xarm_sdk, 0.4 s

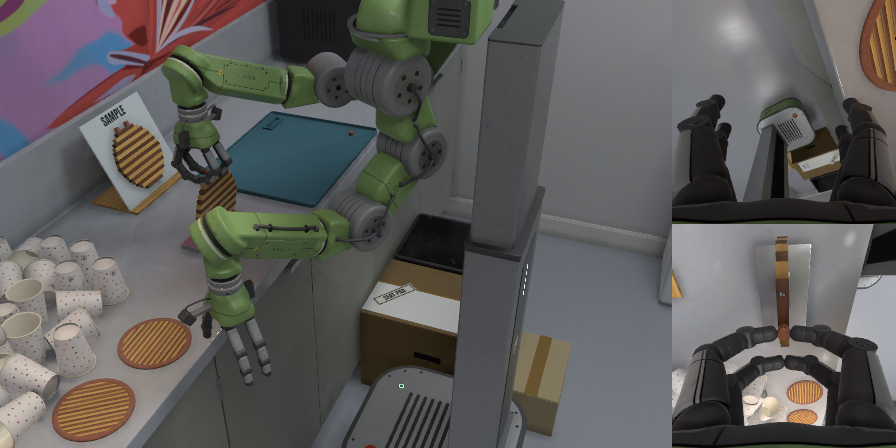R 501 198 168, 0 -1 -100, -100 0 0, 11, tips 19 -13 130, 18 14 130, -18 7 130, -18 -7 130. L 251 518 43, 0 0 -100, 87 -50 0, 126, tips 18 74 147, 18 -74 147, -18 -74 147, -18 74 147. Base. Camera -308 1288 940, 34 -75 -56, -92 -40 -3
right.set_servo_cartesian([501.1, 198.0, 167.8, 180.0, -0.3, -90.1])
right.set_gripper_position(74)
right.move_thumb(18.6, -13.3, 130.4)
right.move_index(18.4, 13.7, 130.3)
right.move_middle(-18.4, 7.0, 130.1)
right.move_ring(-18.4, -7.2, 130.2)
left.set_servo_cartesian([251.3, 517.8, 42.5, 179.9, 0.2, 60.1])
left.set_gripper_position(850)
left.move_thumb(18.4, 74.0, 146.6)
left.move_index(18.4, -74.1, 146.5)
left.move_middle(-18.4, -74.1, 146.5)
left.move_ring(-18.4, 74.1, 146.5)
base.move(0.0, 0.0, 0.0)

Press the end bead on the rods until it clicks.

right.set_gripper_position(0)
right.move_thumb(18.7, -3.9, 126.1)
right.move_index(18.4, 1.5, 124.1)
right.move_middle(-18.4, -4.9, 123.0)
right.move_ring(-18.4, 4.6, 123.1)
left.set_servo_cartesian([251.3, 517.7, 42.5, 180.0, 0.1, 60.1])
base.move(-0.1, 0.0, 0.0)
